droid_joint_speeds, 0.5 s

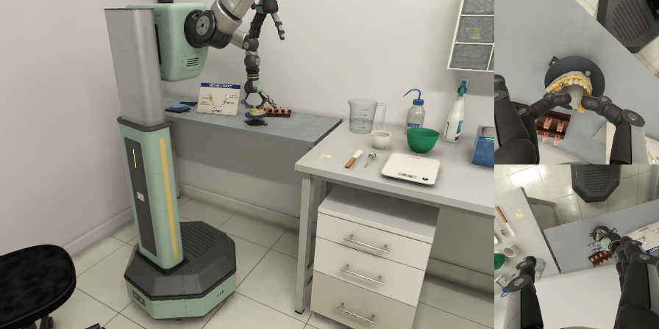R joints 161 42 -125 124 -80 50 70, 383 -234 1227, 0 -1 -100, 0 100 -1, 126, tips 0 -75 145, 23 74 147, 0 74 147, -23 74 147. L joints 92 -3 -109 86 -69 2 131, 472 -84 866, 3 -3 -100, -67 75 -4, 13, tips 0 15 126, 23 -102 129, 0 -15 131, -23 -103 129. Torso joints 750. Base. Camera -855 -1209 1350, 68 61 -41, 66 -75 -1

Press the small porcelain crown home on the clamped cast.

[0.00, 0.00, 0.00, 0.00, 0.00, 0.00, 0.01, 0.00, 0.000, 0.000, 0.000, 0.000, 0.000, 0.000, 0.000, 0.000, 0.000, 0.000, 0.000, 0.000, 0.07, 0.01, 0.00, 0.05, 0.00, 0.05, 0.04, 0.85, 0.000, 0.008, 0.010, 0.000, 0.000, 0.000, 0.000, 0.000, 0.000, 0.000, 0.000, 0.000, 0.000, 0.000, 0.000, 0.000]
